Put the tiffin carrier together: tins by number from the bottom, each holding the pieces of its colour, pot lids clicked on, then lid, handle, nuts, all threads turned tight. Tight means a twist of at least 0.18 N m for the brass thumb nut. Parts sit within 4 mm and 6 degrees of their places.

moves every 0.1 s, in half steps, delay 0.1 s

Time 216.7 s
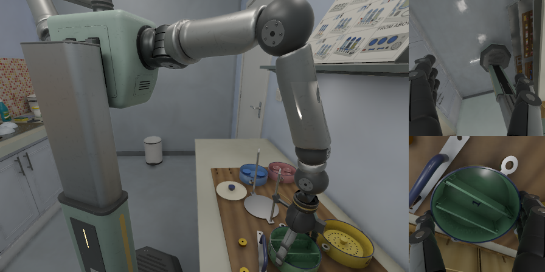C520 R567624351501600500581500559126t500422643i523572646m500576645r477572646e534482350 L364498546501600500594500466126t500576645i523426647m500426647r477426647e317420485

Rr500478503
Rt500537509m500480506r500480503
Ri500478503m500481506
R498500499503502499500
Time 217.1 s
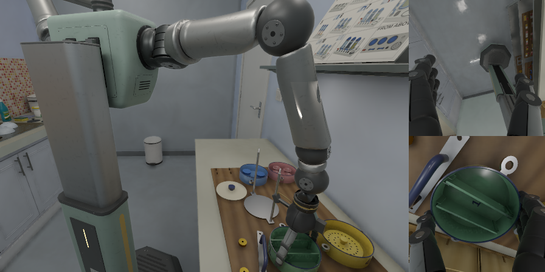C520 R567624351500600500581500559126t500421643i523570646m500575646r477570646e535482350 L364498546501600500594500466126t500576645i523426647m500426647r477426647e317420485

hold
R498500499501500498500
hold
hold
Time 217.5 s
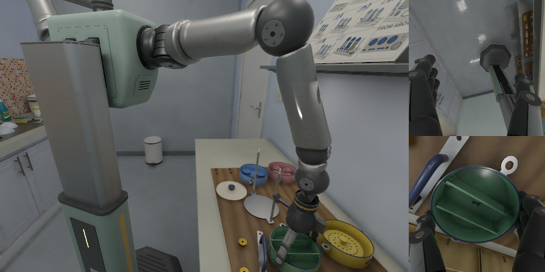C520 R567624351500600500581500559126t500421643i523570645m500575646r477570646e535482350 L364498546501600500594500466126t500576645i523426647m500426647r477426647e317420485

R498478499
R500454500
R501428503
R501408507501498498500t500539509i500477504m500482505r500482503
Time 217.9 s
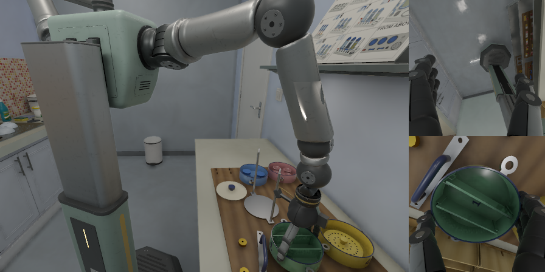C520 R567617351501600500581499559126t500421643i523570645m500575646r477570646e533478349 L364498546500600500594500466126t500576645i523426647m500426647r477426647e317420485

R502398510500496500500
R505396513
R506398514500498500500
R505398513
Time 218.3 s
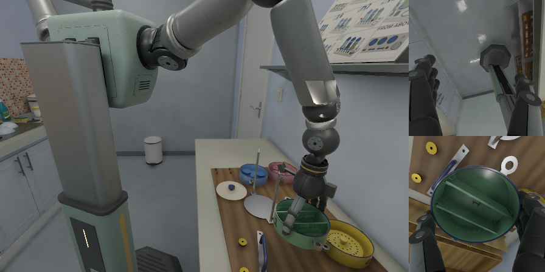C520 R569592354501600500580499561126t500421643i523570645m500575645r477570645e524458347 L364498546501600500594500466126t500576645i523426647m500426647r477426647e317420485

R502400514502496501500
R500400518502494501500
R495406524500488500500
R490418531500482500500
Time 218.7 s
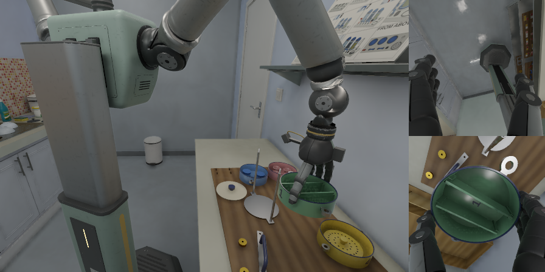C520 R569571358501600500576499565126t500421643i523570645m500575645r477570645e515444349 L364498546500600500594500466126t500576645i523426647m500426647r477426647e317420485

R485438540500484500500m500484505
R484458550500488500500
R482478569502494501500e497492505
R479492588
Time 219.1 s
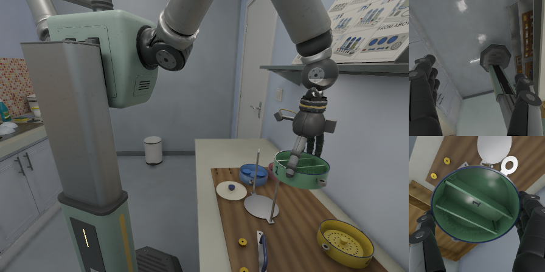C520 R566561368501600500570499571126t500421643i523570645m500575645r477570645e512437351 L363498546501600500594500466126t500576645i523426647m500426647r477426647e317420485

R479498599
R476500600500502500500
R476504595
R478508591502502501500
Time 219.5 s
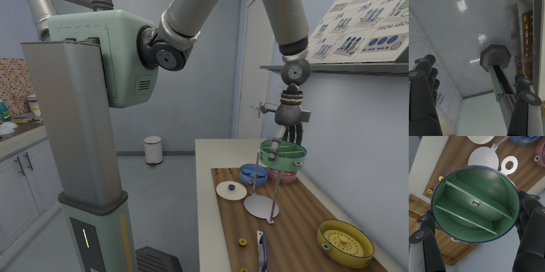C520 R561561392501600500571499571126t500421643i523570645m500575645r477570645e518439354 L364498546501600500594500466126t500576645i523426647m500426647r477426647e317420485

R482510569502504501500
R487508545
R493504523
hold
